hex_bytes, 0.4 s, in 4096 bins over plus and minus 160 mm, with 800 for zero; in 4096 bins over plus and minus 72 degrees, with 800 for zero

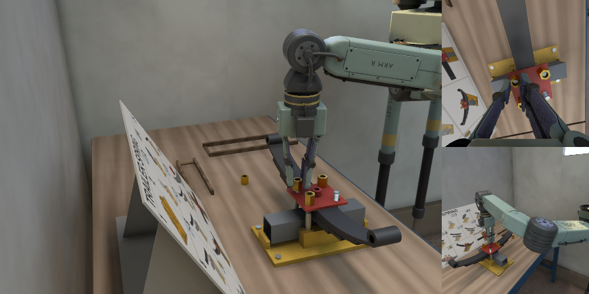R 139 379 743, -1 100 0, 100 1 0, 17. Base. Camera 515, -1 39 92, 100 3 0

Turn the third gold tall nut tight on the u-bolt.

80D7CA8037F7800D30EB4800800800
